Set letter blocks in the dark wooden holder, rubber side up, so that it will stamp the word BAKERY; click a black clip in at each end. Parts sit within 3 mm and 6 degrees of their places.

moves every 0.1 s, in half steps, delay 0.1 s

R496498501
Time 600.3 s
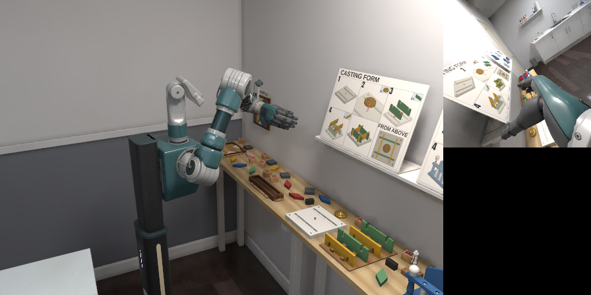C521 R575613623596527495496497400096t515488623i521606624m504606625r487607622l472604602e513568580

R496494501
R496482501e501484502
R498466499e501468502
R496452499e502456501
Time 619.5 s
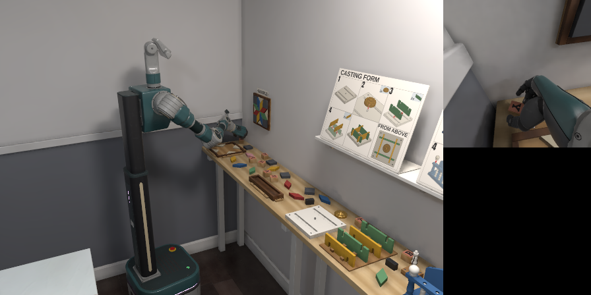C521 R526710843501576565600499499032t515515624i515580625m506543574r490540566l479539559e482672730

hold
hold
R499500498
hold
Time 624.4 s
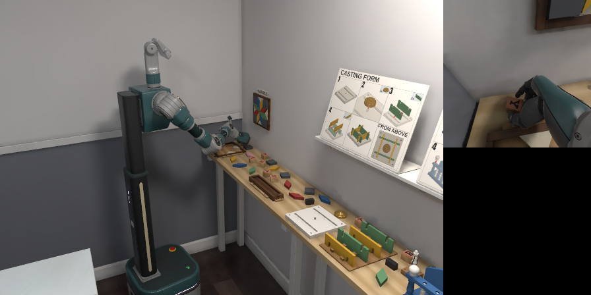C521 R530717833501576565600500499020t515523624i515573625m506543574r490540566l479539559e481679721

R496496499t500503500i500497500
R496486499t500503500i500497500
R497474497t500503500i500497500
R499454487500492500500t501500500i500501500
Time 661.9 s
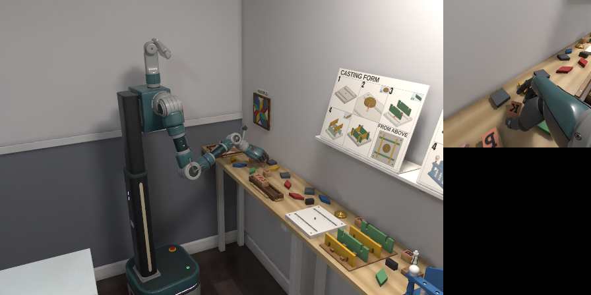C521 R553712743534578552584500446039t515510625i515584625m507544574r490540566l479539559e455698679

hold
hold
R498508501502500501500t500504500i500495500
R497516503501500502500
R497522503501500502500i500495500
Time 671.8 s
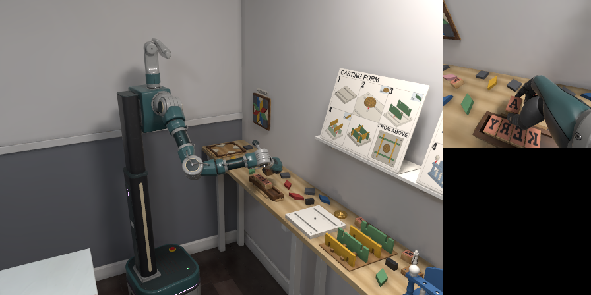C521 R557702680480578560592493540022t515519624i515569625m507544567r491540559l479539554e464674634

R493506395503498490500
R492520430
R492532467501500498500m500501498r499501499l500501499
R494530492
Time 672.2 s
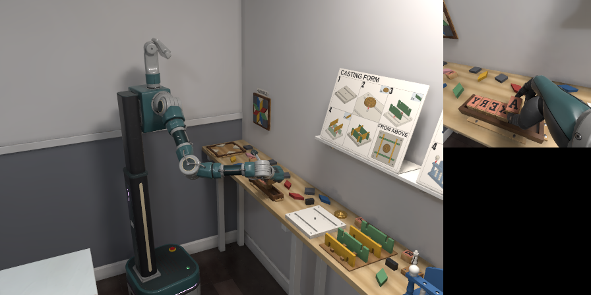C521 R556704658484577561590486540022t515519625i514569625m507544564r491541557l479540552e463672631

R495518503
R497508503t500513498r500501499l500501499
hold
R498500501
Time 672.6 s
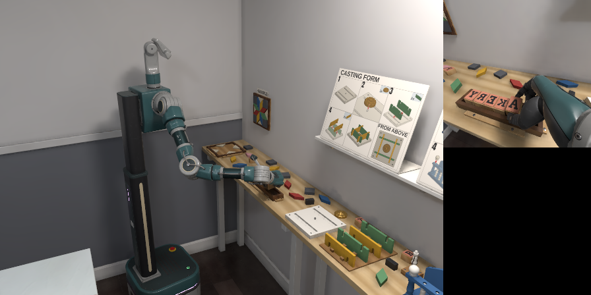C521 R556709657485577561591486540023t515519625i514569625m507545563r490541557l478541551e463673632

hold
hold
R497500503
R500502506502496501500
R500504506
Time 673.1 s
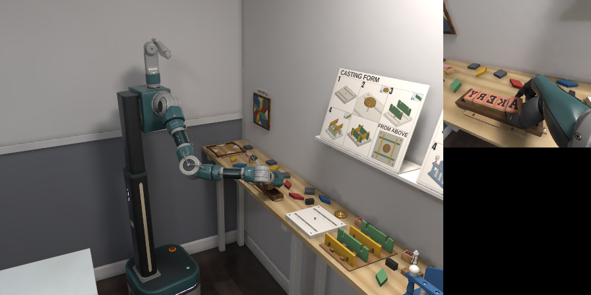C521 R556709658484577561591486540023t514519624i514569625m507545563r490542556l478542551e463673632

R499504504
R495504503
R491502502
R494502500499500504500
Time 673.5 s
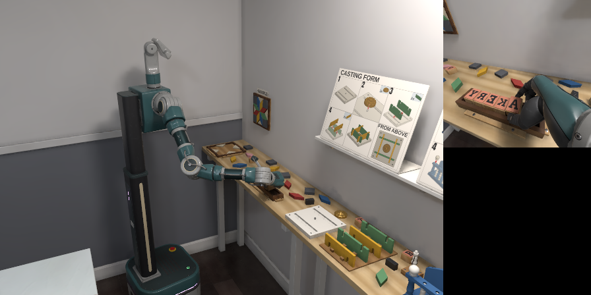C521 R556710658483577562590486542023t514519624i514569625m507545563r490542556l478542551e464673633

R499504502496500509500
R503506503492500514500
R503506505492500514500
R503506503495500511500
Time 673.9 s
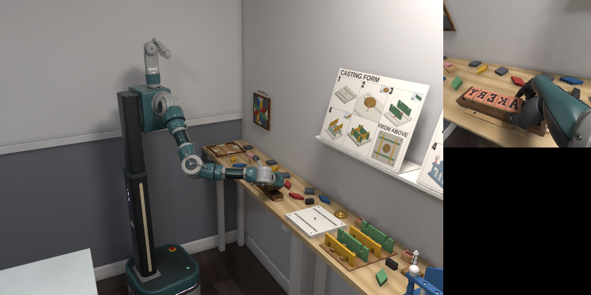C521 R556712659479577560590493542022t514519625i514569625m507545563r490542556l478542551e465672633

R501506502496500507500
R499504502
R498502501499500502500
hold
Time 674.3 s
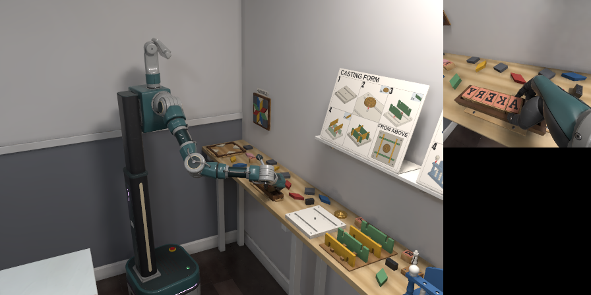C521 R557713659474578557591500542023t514519625i514569625m507545563r490542556l478542551e468670633

R498498501
hold
Rt500506499i501493499
R498498501502500501500t501500500i500499500
Rt500499500i500501500
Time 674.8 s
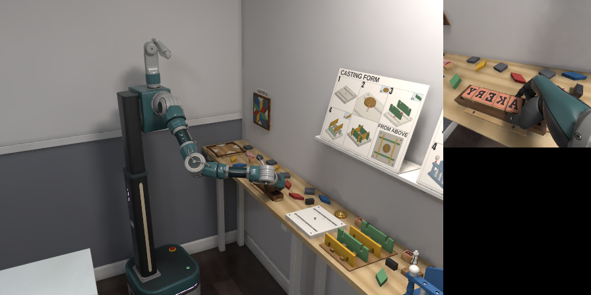C521 R557713659473577557591500542023t514519625i514569625m507545563r490542556l478542551e468670633

R498498501500500500500t500499500i500502500
R496496501498500499500t500498500i500502500
R496494501t500497500i500503500
R498490501t500494500i500508500m500499504r500500503l500498503
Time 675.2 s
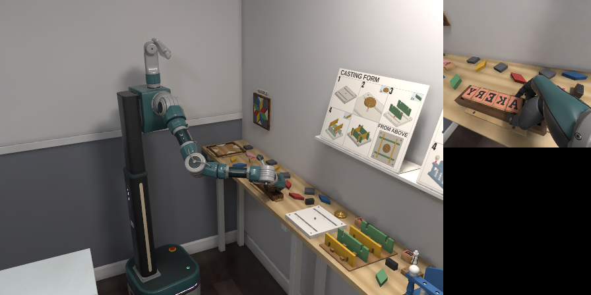C521 R557713659473577558591500542026t515517625i514572626m507545563r490542556l478542551e468670633

R498482501t500497500m500499506r500499503
R496466501t501500500i501505500m500500507r500498507l501498506
R496448501i501501500m500500506l500500504
R496436501m500500505r500500504l500500503e499478479
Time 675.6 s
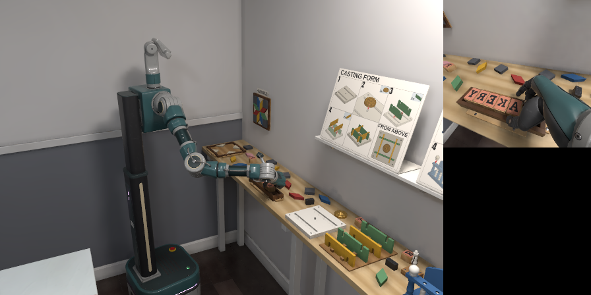C521 R557710659473577557591500542033t514513625i514579626m507544568r490541560l478540554e468669632

R498432501t500501500m500499504r500501503l500500502e501476480
R498442501r500500502e504480485
R498458501r500500502e504486491
R495478503l501500501
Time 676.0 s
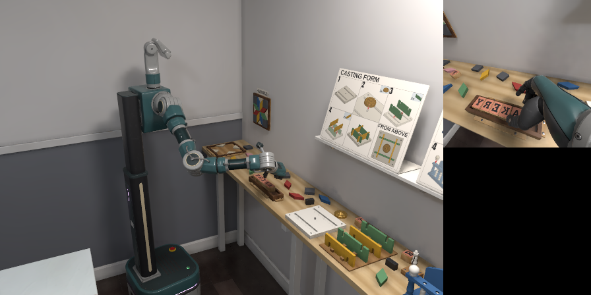C521 R557697659473577557591500542031t515515625i515579626m507543574r490541565l478540558e467665628

hold
R498496501l500500501
Rl500499501
hold
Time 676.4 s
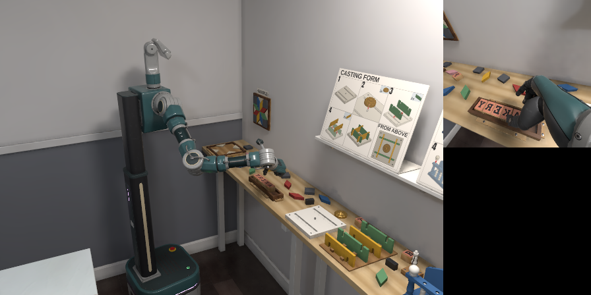C521 R557694659473577557591501542031t515515625i515579626m507543574r490540566l479540559e467665627

B500499500
B499497500
B499493500
B498489500
B498485500
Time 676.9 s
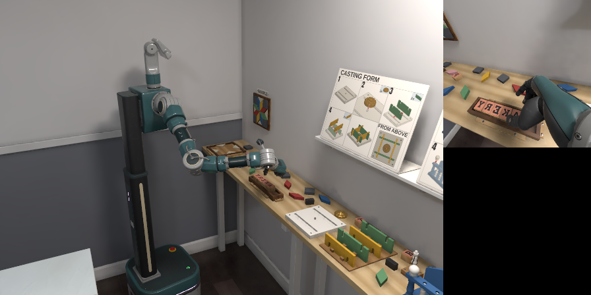C521 R557694658473577557591501542031t515515625i515579626m507543574r490540566l479539560e468664626

B497482500
B497479500
B496475500
B496472500
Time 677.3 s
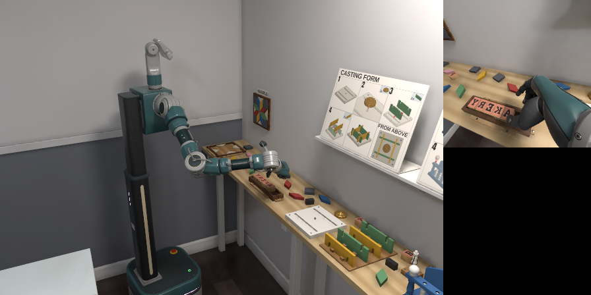C521 R560694651473577557591501542031t515515625i515579626m507543574r490540566l479539560e471664619

B495469500
B494466500
B494463500
B494461500
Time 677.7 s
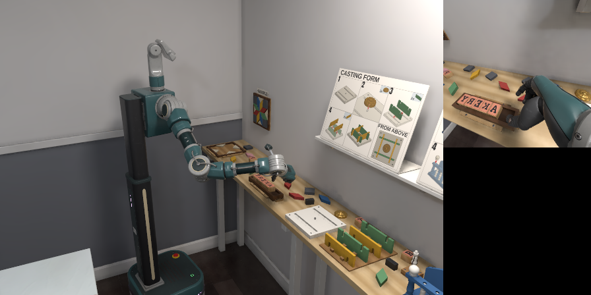C521 R565694640473577557591501542031t515515625i515579626m507543574r490540566l479539560e476664608

B493459499
B493457500
B493454500
B493453500
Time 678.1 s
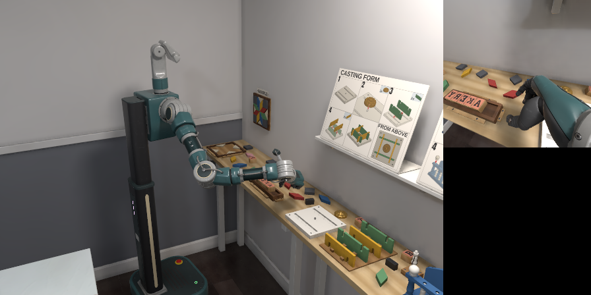C521 R572694624473577557591501542031t515515625i515579626m507543574r490540566l479539560e483664592

B492451499
B492451500
B491450500
B491449500
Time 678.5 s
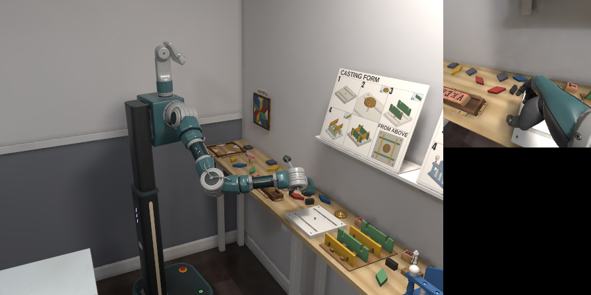C521 R580694605473577557591501542031t515515625i515579626m507543574r490540566l479539560e491664573

B491448500
B492449500
B492449500
B492450500
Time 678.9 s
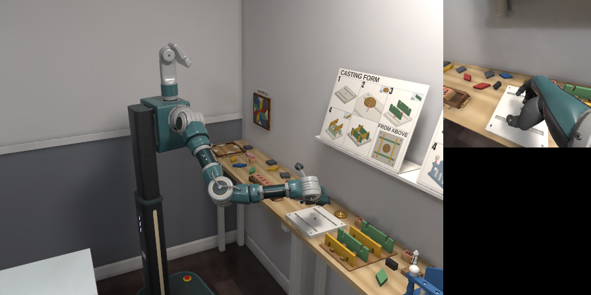C521 R589695585473577558591501542031t515515625i515579626m507543574r490540566l479539560e500664553

B492450500
B492452500
B493453499
B493455500
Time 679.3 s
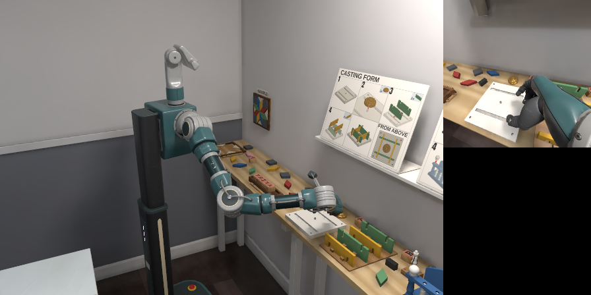C521 R597694566473577557591501542031t515515625i515579626m507543574r490540566l479539560e508664534

B493456500
B493458500
B494460499
B494463500
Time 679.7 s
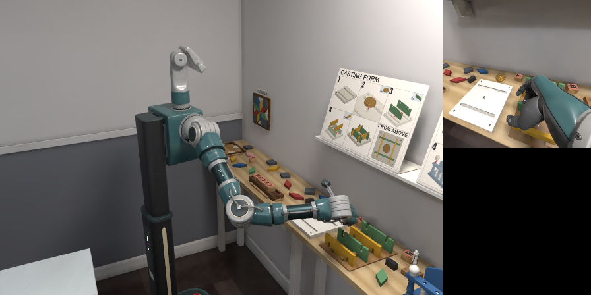C521 R605694549473577557591501542031t515515625i515579626m507543574r490540566l479539560e516664517

B495466500
B495469500
B496472500
B496475500
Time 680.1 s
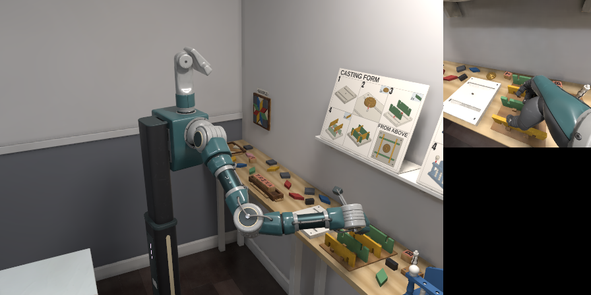C521 R611694536473577558591501542031t515515625i515579626m507543574r490540566l479539560e521664504

B496478500
B497482500
B497485500
B498489500
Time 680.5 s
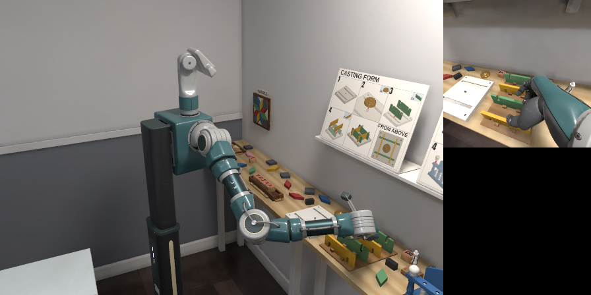C521 R615694527473577558591501542031t515515625i515579626m507543574r490540566l479539560e525665495

B499493500
B500497500
hold
hold
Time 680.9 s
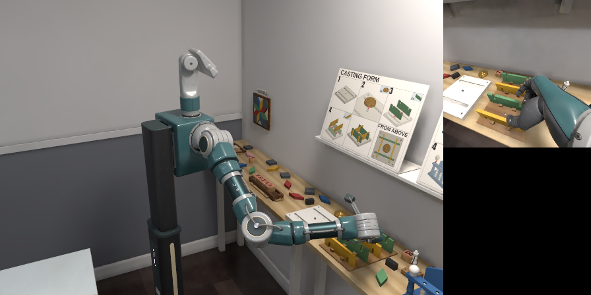C521 R616694524473577558591500542031t515515625i515579626m507543574r490540566l479539560e527665492

hold
hold
R508498502495498497500i500499500
R519500505486496492500t500505499i500495499
